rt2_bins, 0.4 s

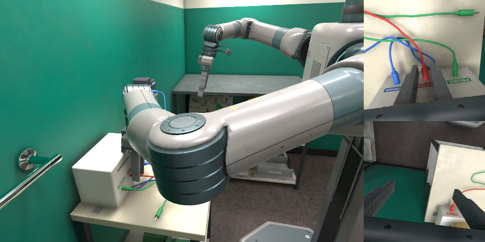R 514 -282 182, 17 1 -99, -5 100 0, 128. L 635 238 50, 11 0 -99, -5 100 0, 25. Camera 350 751 490, 23 -88 -41, -97 -24 -3

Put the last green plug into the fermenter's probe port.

0 128 128 128 128 128 128 0 115 131 147 129 124 161 204
